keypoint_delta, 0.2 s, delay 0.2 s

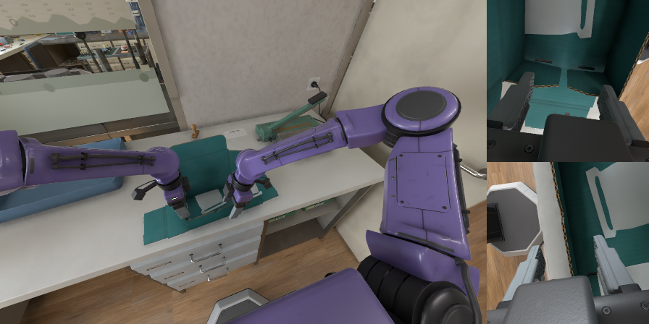R -46 530 288, -32 94 -12, -37 -1 93, 60. L -210 515 292, 1 100 0, 37 0 -93, 78. Base. Camera 598, 0 72 69, 100 0 0

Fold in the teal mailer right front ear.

R569503534537510512538513512 L498510503502499492498502500 B500500500
